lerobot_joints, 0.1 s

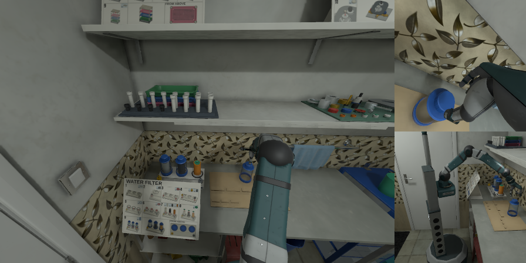R joints 38 41 83 19 0, 605 -403 210, 0 0 -100, 79 -61 0, 40, tips 15 9 124, 15 84 125, 7 44 74. Torso joints 731. Base. Camera 27 148 847, 83 -23 -50, -27 -96 0
{"j1.pos": 37.7, "j2.pos": 40.9, "j3.pos": 83.3, "j4.pos": 19.0, "j5.pos": 0.1, "grip.pos": 41, "thumb_x.pos": 15.2, "thumb_y.pos": 9.1, "thumb_z.pos": 124.1, "index_x.pos": 15.0, "index_y.pos": 84.0, "index_z.pos": 125.1, "middle_x.pos": 6.6, "middle_y.pos": 43.9, "middle_z.pos": 74.1, "t1.pos": 730.8, "forward.pos": 0.0, "left.pos": 0.0, "turn_left.pos": 0.0}

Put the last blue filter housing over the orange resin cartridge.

{"j1.pos": 37.8, "j2.pos": 42.0, "j3.pos": 83.4, "j4.pos": 17.8, "j5.pos": 0.0, "grip.pos": 42, "thumb_x.pos": 15.4, "thumb_y.pos": 8.7, "thumb_z.pos": 124.2, "index_x.pos": 14.8, "index_y.pos": 83.4, "index_z.pos": 125.1, "middle_x.pos": 6.6, "middle_y.pos": 43.9, "middle_z.pos": 74.2, "t1.pos": 730.7, "forward.pos": 0.0, "left.pos": 0.0, "turn_left.pos": 0.0}
